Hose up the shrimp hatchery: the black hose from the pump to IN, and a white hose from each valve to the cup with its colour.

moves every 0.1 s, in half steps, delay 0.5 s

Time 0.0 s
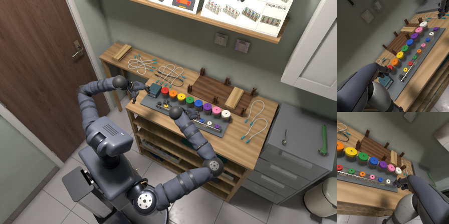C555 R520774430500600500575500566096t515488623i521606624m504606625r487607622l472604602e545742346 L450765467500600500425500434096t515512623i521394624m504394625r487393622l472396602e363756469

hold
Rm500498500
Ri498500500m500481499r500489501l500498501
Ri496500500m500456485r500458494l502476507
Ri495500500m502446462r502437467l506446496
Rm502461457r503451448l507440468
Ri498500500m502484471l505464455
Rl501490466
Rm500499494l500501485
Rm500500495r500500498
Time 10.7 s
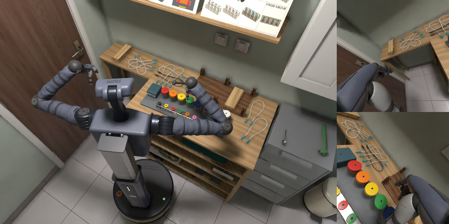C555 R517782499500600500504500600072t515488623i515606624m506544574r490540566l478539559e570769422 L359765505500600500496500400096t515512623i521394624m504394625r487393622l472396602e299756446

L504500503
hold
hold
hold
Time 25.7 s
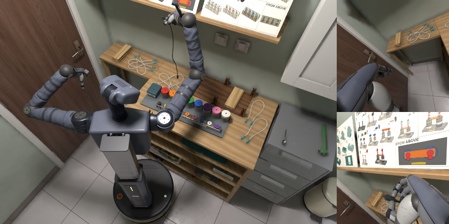C555 R487682538422557526532500595002t518534606i520557608m507545562r490543555l478542550e534731480 L353765501500600500502500400096t515512623i521394624m504394625r487393622l472396602e296756436

hold
hold
hold
hold
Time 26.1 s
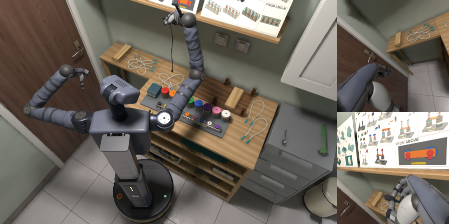C555 R487682538422557526532500595002t518534606i520557608m507545562r490543555l478542550e534731480 L353765501500600500502500400096t515512623i521394624m504394625r487393622l472396602e296756436

hold
hold
hold
hold
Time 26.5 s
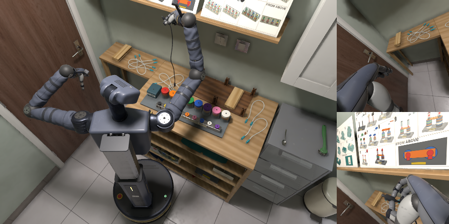C555 R487682538422557526532500595002t518534606i520557608m507545562r490543555l478542550e534731480 L353765501500600500502500400096t515512623i521394624m504394625r487393622l472396602e296756436

hold
hold
hold
hold
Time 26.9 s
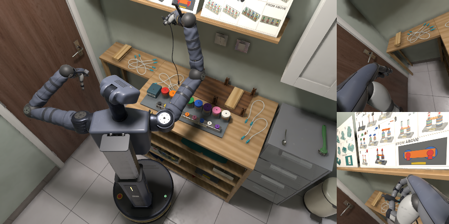C555 R487682538422557526532500595002t518534606i520557608m507545562r490543555l478542550e534731480 L353765501500600500502500400096t515512623i521394624m504394625r487393622l472396602e296756436

hold
hold
B500500496
B500500485
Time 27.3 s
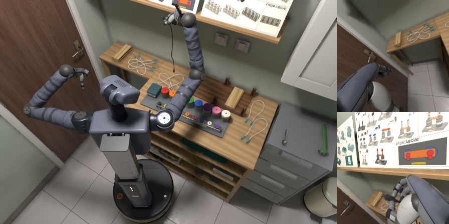C555 R487682538422557526532500595002t518534606i520557608m507545562r490543555l478542550e534731480 L353765501500600500502500400096t515512623i521394624m504394625r487393622l472396602e296756436

B500500470
R506500498 B500500455
R509500498500502500500 L506498500 B500500444
B500500435
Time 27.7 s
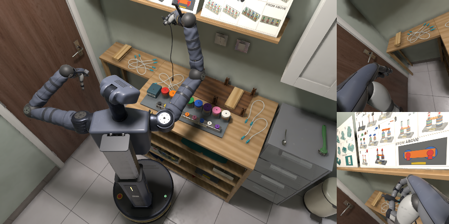C555 R488682538422557527533500595002t518534606i520557608m507545562r490543555l478542550e534731480 L354765501500600500502500400096t515512623i521394624m504394625r487393622l472396602e296756436

L503500500 B500500429
Rt502506497i501492495m500500501r500500501 B500500426
B500500426
R501500498 B500500430
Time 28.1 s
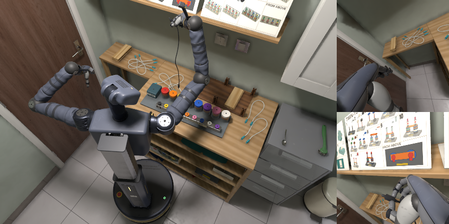C555 R508682528427557538546500589002t518534606i520557608m507545562r490543555l478542550e543731467 L369765511500600500487500401096t515512623i521394624m504394625r487393622l472396602e302756452

B500500437
B500500447
B500500459
R495498502 B500500473
